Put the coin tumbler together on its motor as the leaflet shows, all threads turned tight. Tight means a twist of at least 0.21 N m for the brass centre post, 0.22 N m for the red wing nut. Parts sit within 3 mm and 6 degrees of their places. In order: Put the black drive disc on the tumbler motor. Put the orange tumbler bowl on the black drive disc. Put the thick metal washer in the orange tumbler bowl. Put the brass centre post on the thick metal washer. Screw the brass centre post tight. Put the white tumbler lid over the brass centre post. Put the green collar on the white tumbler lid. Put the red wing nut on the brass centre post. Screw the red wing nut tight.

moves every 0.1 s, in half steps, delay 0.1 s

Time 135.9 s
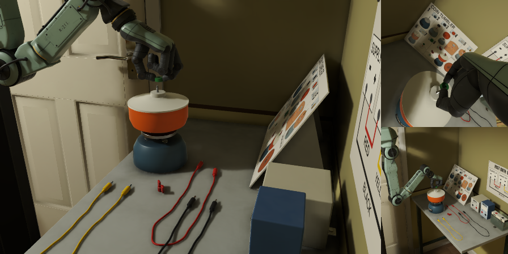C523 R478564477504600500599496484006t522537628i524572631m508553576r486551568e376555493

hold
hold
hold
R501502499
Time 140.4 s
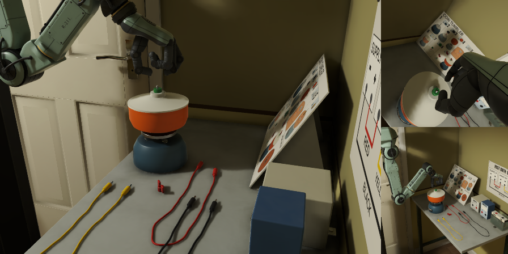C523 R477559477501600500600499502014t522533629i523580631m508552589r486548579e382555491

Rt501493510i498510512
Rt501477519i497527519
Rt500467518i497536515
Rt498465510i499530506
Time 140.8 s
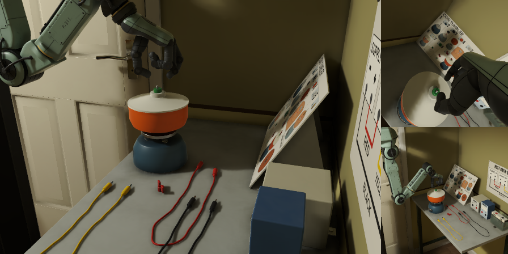C523 R477560477500600500600500502028t523525639i521592644m508552590r486548579e382555491

Rt498476501
Rt497488499i500508499
Rt498494499
hold
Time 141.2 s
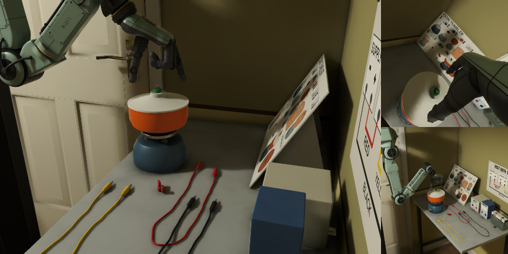C523 R477560477500600500600500502079t521490648i520623649m508552590r486548579e382555491

hold
R499492489t500504501i500497501
R500486473500496500500t500508501i500493501
R504496455500488500500t500511501i500490501
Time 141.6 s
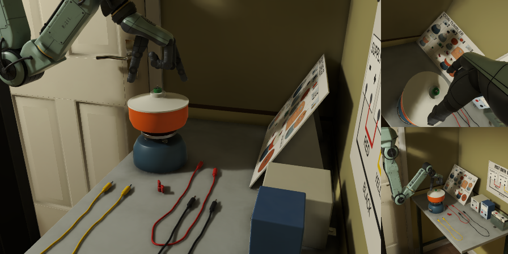C523 R477559476500600500600500502081t520488648i520624649m508552590r486548579e383555491

R504510442500480500500t500511500i500489500
R504518433500476500500t500511500i500493499
R504524428499474501500t500511500i500493499
R504532430499472501500t500511500i500492500
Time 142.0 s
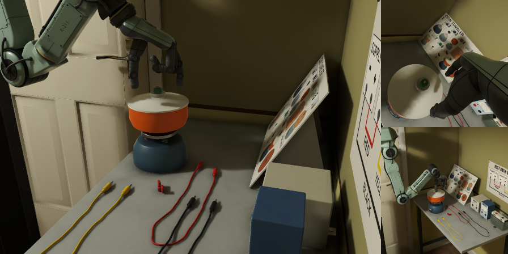C523 R478560464501600501599499515060t520502649i520611650m508552590r486548579e388554486

R504538436500472500500t500511500i500490500
R504548442500474500500t500511500i500489500
R503558449500474500500t500510500i500489500
R501564460497474500500t500509500i500489500
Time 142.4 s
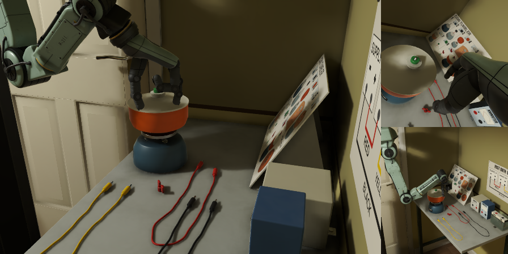C523 R479569449500600501593500536042t520515649i520600650m508552590r486548579e393553479

R501568469497474500500t500509500i500489500
R503570476500472500500t500509500i501489500
R501572482500472500500t500499500i500499500
R501574487499474499500t500503499i500495499m500500498r500500499
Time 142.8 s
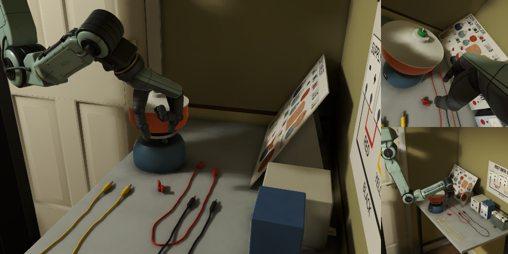C523 R480584442500600501583500555024t520526649i520586650m508552589r486548579e396551474

R501572490499476499500t500501500i500498500m500501500r500500501
R500564494500480500500t500504500i500496500
R498556496497486500500t500504500m500500501r500500501
R500544497497494500500i500498500r500500499
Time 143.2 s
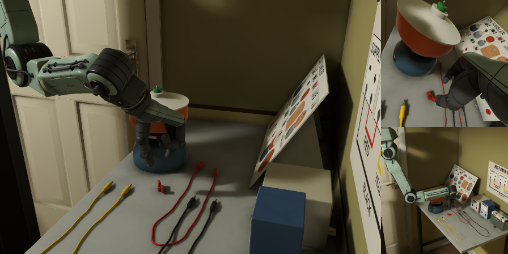C523 R480600440500600501572499570021t520528649i520583650m508553589r486548580e399550471

R500532500500498500500t500506499i500494499m500500498r500500497
R500516500t500499500i500501500m500500501r500500499
Rt500503500i500497500m499500500
Rt500498501i500502501m500500501r500500502
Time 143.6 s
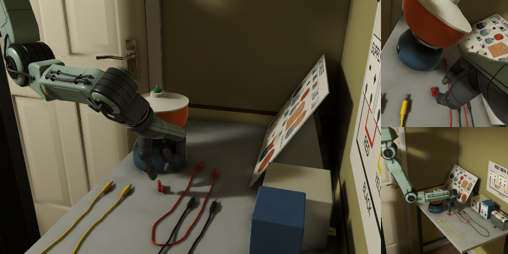C523 R480607439500600501569500572014t520533648i520579649m508552588r486548578e399550471

Rr500500501
R500502500
R500518500
R500532500
R499536501
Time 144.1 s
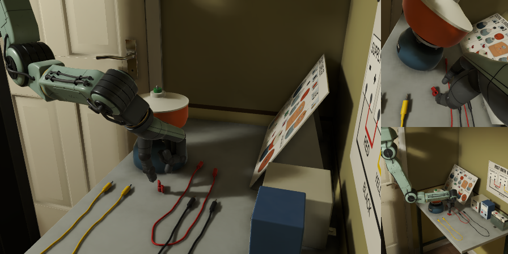C523 R480609439500600500569500572017t520531649i520581650m508552589r486548580e399550471

R500532500
R500526500
R500518500
R499510501
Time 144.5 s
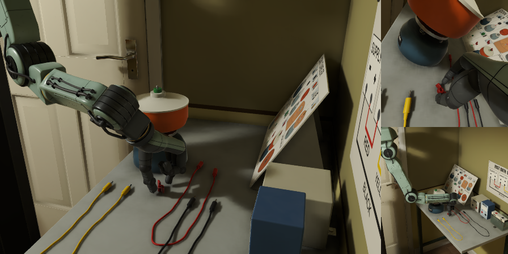C523 R480616439500600501569500572017t520531649i520581650m508552589r486548580e400549470

hold
hold
Rt500505500i500496500
Rt499506500i500494500
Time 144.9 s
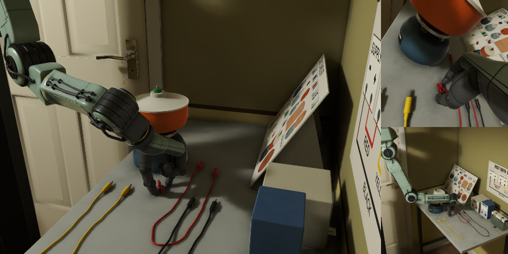C523 R480617439500600500569500572017t520531649i520581650m508552589r486548580e400549471

Rt500507500
Rt500506500i501493500
Rt500506500i501493500
R499504499t500506500i501493500
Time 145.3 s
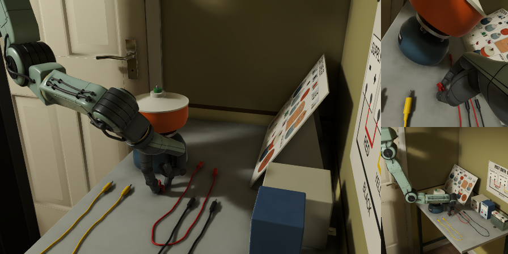C523 R480617439500600501569499572007t520538649i521576651m508552589r486548580e400549471

Rt500506499i501491499
Rt500503499
Rt500504499i501493498
Rt501508497i502490496m500500497r500500497
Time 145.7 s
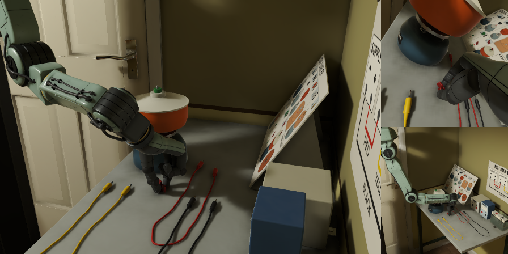C523 R480617439500600501569499572001t519542649i521572651m508552589r486548580e400549470

Rt501512497i502487496m500500496r500500496
Rt501512496i502489496
R499500501m500500496r500500497
R499496501t502511497m500500496r500500497
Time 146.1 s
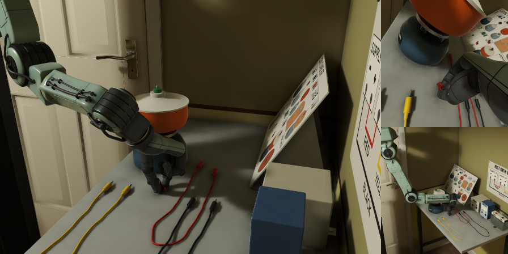C523 R480617439500600501569499572000t519542649i521571650m508552585r486548576e400549470

R500488500m500500496r500500497
R500480500m500500496r500501497
R500478500m500500496r500501497
R500476500
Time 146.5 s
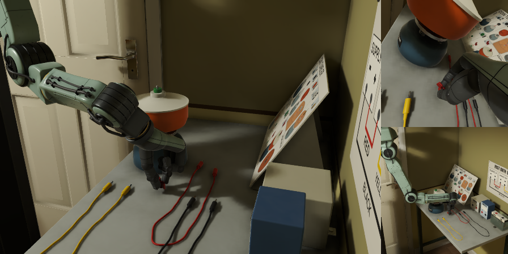C523 R480614439500600500569500572001t519542649i522571650m508553580r486549572e399550471

R500480500m500500497r500501497
R500490500
Rm500501498r500501498
hold
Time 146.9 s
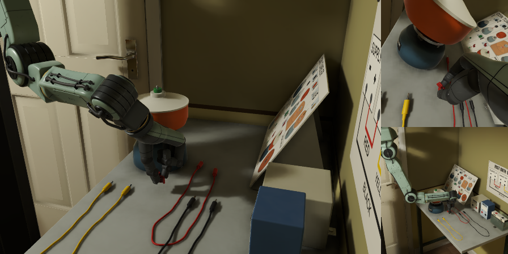C523 R480611439500600500569500572001t519542649i522571650m508553577r486550569e399550471

Rm500501499r500501499
R500496500
R500482500e499482501
R500466500e499464501
R500454500e499458501
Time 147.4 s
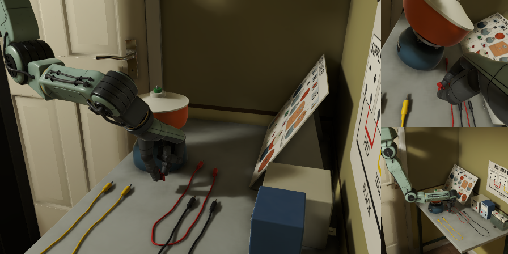C523 R480608439500600500569500572001t519542649i522571650m508554576r486551568e399548471

R499452501e499462501
R499456501e499462501
R500464500e500460500
R501476499e500462500
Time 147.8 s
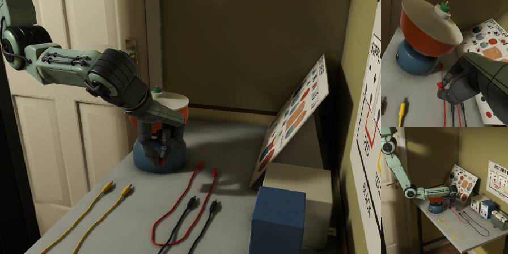C523 R480598439500600500569500572001t519542649i522571650m508554576r486551568e399539471

hold
hold
hold
hold
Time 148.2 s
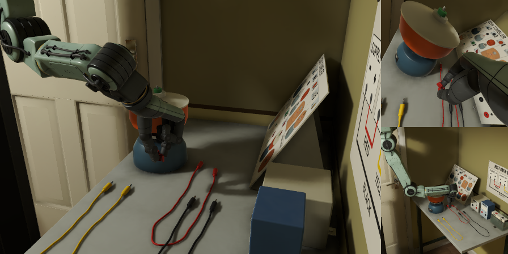C523 R480596439500600500569500572001t519542649i522571650m508554576r486551568e399535471

hold
R499492501
R499482501500502500500
R500474500500508500500
R500468500500516500500
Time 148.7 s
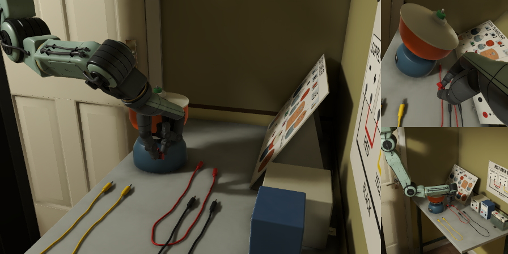C523 R480594439500600500570500572001t519542649i522571650m508554576r486551568e399535471

R499460501500526500500t503511496i501490497
R499458504500532500500
R500456506500536500500
R500456506500536500500
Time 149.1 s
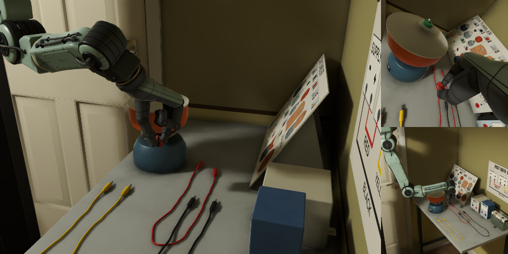C523 R480585440500600500582500558001t520542648i521571650m508554576r486551568e395537475

R499458507500536500500
R499458510500536500500
R501458511500534500500
R499458513500534500500
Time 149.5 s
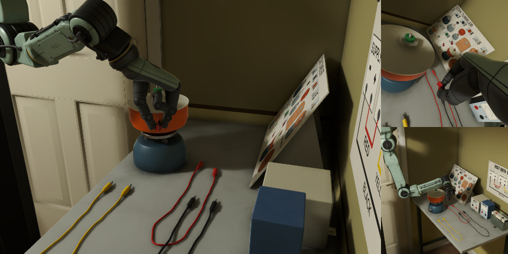C523 R480576441500600500595500532001t521542648i521571650m508554576r486551568e389539481

R498460514500536500500
R499460518500536500500
R498464523500534500500
R498466526500534500500
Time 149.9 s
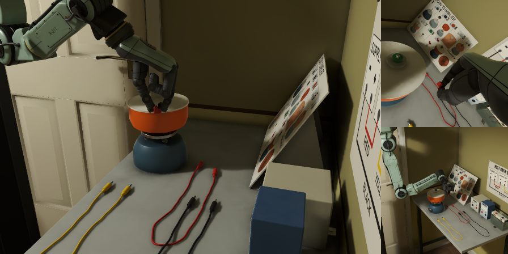C523 R479567445500600500600500505001t521542648i521571650m508554576r486551568e385540486

R499470531500536500500
R499472534500536500500
R497478538500536500500
R498484541500536500500
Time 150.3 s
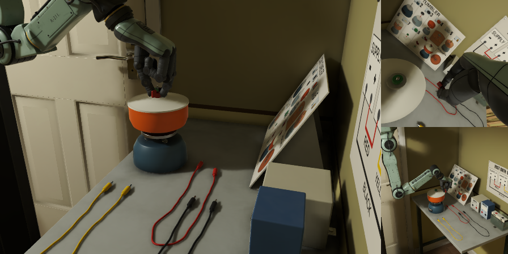C523 R479560451500600500598500478001t521542648i521571650m508554576r486551568e381540490

R498490544500534500500
R498494544500534500500
R498498544500536500500
R498500544500536500500
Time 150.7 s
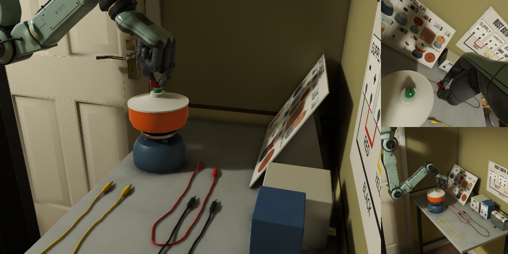C523 R478557460500600500588500452001t521542648i521571650m508554576r486551568e377540493

R498500544501534501500t501511497
R498500544501532501500
R496502543500526500500
R496506540500518500500
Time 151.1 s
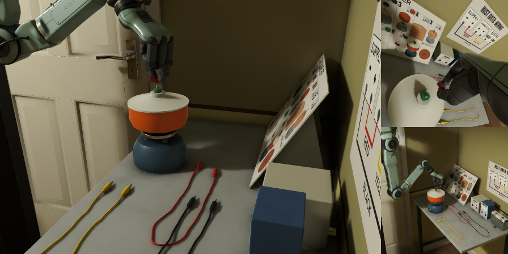C523 R477557470500600500572500430001t520542648i521571650m508554576r486551568e377540494

R497512530
R498514520501502501500
R499510510
hold
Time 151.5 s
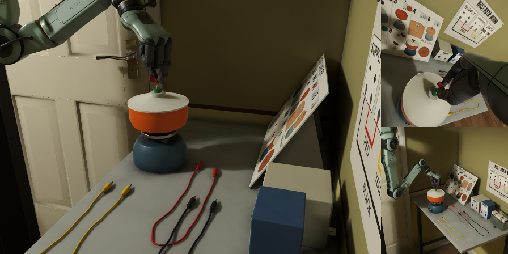C523 R476559477500600500566499424001t520542648i521571650m508554576r486551568e376540494

hold
hold
R500500500
R501504501
R501508501
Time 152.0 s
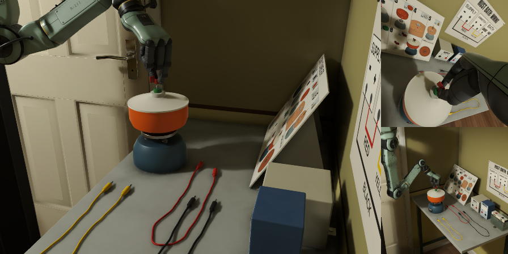C523 R477560478500600500566500425001t520542648i521571650m508554576r486551568e376540494

R500508500
R500506500
R500506500
R500506500
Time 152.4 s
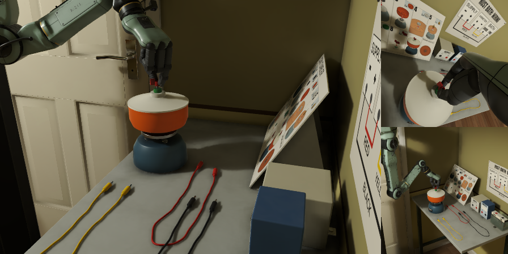C523 R477561478500600500566500425001t520542648i521571650m508554576r486551568e376541494

Rt500511497i502489497
hold
hold
R500498500500530500500
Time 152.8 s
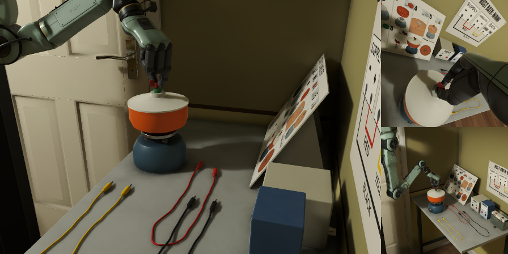C523 R477562478500600500566500425001t519542649i522571651m508554576r486551568e375541494

R500500500500560500500
R501500501500570500500
R501500501499566501500t503508498i501492498
R500500500499540501500t502503499i500497499
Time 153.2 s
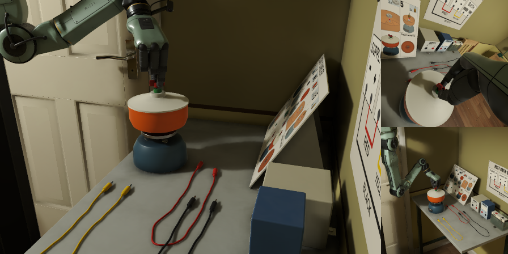C523 R477562478501600500529500404001t517542648i522571651m508554576r486551568e383540495

R500498500501514501500t502500500i500501500
Rt502499500
Ri500501500
R500500500499500501500t501499500
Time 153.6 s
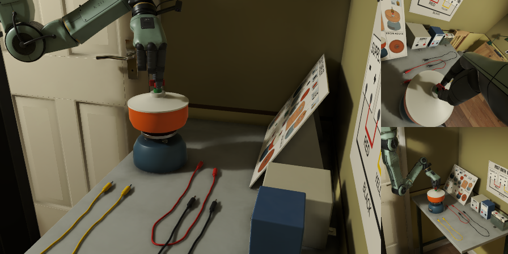C523 R477562478500600500517500402003t518541649i522572651m508554576r486551568e389539496

Rt500497500i499503500
Rt501493500i499507499m500499503r500499503
Rt501490500i499509499m500500505r500498507
Rt501489500i499510499m500499509r500497508
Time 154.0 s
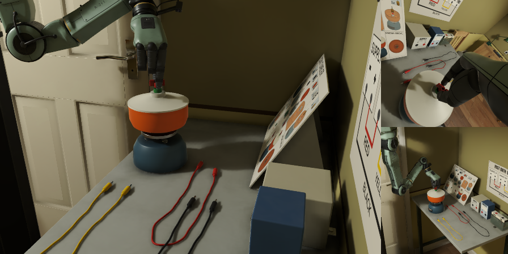C523 R477562478500600500517500402010t519536649i521577650m508553577r486551569e389539496

Rt500489500i498510500m500499508r500498508
Ri499507500m499501505
Rm499500503r500500503
Rm500500503
